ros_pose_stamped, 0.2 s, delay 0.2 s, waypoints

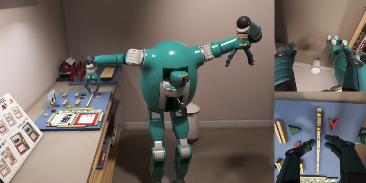R -208 -543 63, 1 -1 -100, 7 100 -1, 24, tips 0 -21 146, 12 20 147, -12 19 147. L 268 348 335, 0 0 -100, 0 -100 0, 126, tips 0 75 145, 12 -74 147, -12 -74 147. Base. Camera 1666 -434 745, -93 11 -35, 13 99 -3
right_pose: {position: {x: -0.2077, y: -0.5427, z: 0.0630}, orientation: {x: 0.035, y: 0.999, z: -0.004, w: 0.003}}
right_gripper: {position: 0.0237}
right_thumb: {thumb_x: 0.0000, thumb_y: -0.0214, thumb_z: 0.1460}
right_index: {index_x: 0.0115, index_y: 0.0195, index_z: 0.1468}
right_middle: {middle_x: -0.0115, middle_y: 0.0193, middle_z: 0.1467}
left_pose: {position: {x: 0.2682, y: 0.3479, z: 0.3352}, orientation: {x: 1.000, y: 0.000, z: 0.000, w: 0.000}}
left_gripper: {position: 0.1261}
left_thumb: {thumb_x: 0.0000, thumb_y: 0.0751, thumb_z: 0.1455}
left_index: {index_x: 0.0115, index_y: -0.0741, index_z: 0.1465}
left_middle: {middle_x: -0.0115, middle_y: -0.0741, middle_z: 0.1465}
base: {forward: 0.0000, left: 0.0000, turn_left: 0.000}

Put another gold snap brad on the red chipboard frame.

right_pose: {position: {x: -0.2331, y: -0.5443, z: 0.0632}, orientation: {x: 0.040, y: 0.999, z: -0.002, w: -0.002}}
right_gripper: {position: 0.0238}
right_thumb: {thumb_x: 0.0000, thumb_y: -0.0206, thumb_z: 0.1455}
right_index: {index_x: 0.0115, index_y: 0.0194, index_z: 0.1468}
right_middle: {middle_x: -0.0115, middle_y: 0.0189, middle_z: 0.1463}
left_pose: {position: {x: 0.2683, y: 0.3479, z: 0.3350}, orientation: {x: 1.000, y: 0.000, z: 0.000, w: 0.000}}
base: {forward: 0.0000, left: 0.0001, turn_left: 0.001}
